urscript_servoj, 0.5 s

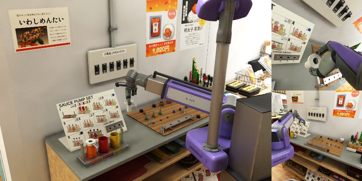R joints -46 102 82 -33 -84 62, 546 375 245, 1 0 -100, 95 -31 1, 47, tips 15 15 122, 24 77 123, 6 77 123, -8 28 64, -17 31 57. Torso joints 630. Base. Camera -939 933 925, 86 -35 -36, -38 -92 0
servoj([-0.7999, 1.7768, 0.082, -0.5818, -1.4699, 1.0860])
rq_move(125)
set_thumb([0.015, 0.015, 0.122])
set_index([0.024, 0.077, 0.123])
set_middle([0.006, 0.077, 0.123])
set_ring([-0.008, 0.028, 0.064])
set_little([-0.017, 0.031, 0.057])
set_torso([0.630])
set_base([0.000, 0.000, 0.0000])

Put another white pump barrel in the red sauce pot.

servoj([-1.0220, 1.7644, 0.123, -0.6262, -1.5843, 1.2710])
rq_move(166)
set_thumb([0.017, 0.045, 0.114])
set_index([0.022, 0.060, 0.121])
set_middle([0.005, 0.060, 0.118])
set_ring([-0.008, 0.028, 0.063])
set_little([-0.016, 0.031, 0.057])
set_base([0.000, 0.000, 0.0001])
